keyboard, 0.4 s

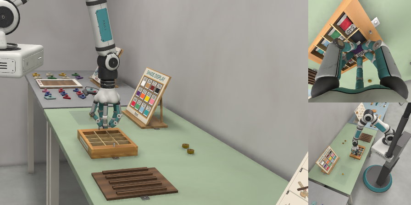R -166 458 1650, 0 100 0, 96 0 29, 33, tips 0 -24 145, 22 -7 146, 14 20 146, -14 20 146, -24 -8 146. Base. Camera 1394, 1 21 98, 100 -6 0

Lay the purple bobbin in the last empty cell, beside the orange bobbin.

> a12 f10 s2 q3 x15
